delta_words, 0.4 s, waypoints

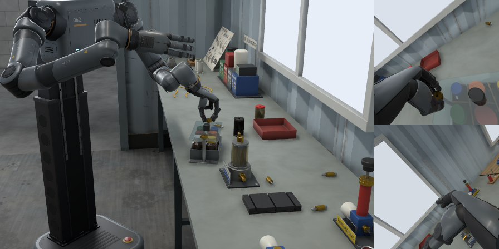R -39 219 1435, 55 22 81, 82 7 -57, 96, tips 17 -13 122, 29 106 123, 6 107 125, -18 107 121. L 87 574 1736, 0 100 0, -92 0 -40, 21, tips 17 -28 124, 25 -64 125, 6 -67 125, -13 -40 66. Base. Camera 692, 0 33 94, 100 0 0

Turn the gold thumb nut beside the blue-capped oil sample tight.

R right 0 L down 2 near 1 cw 23 close 17t501491497i500505498m500506498r500500497 B500500500
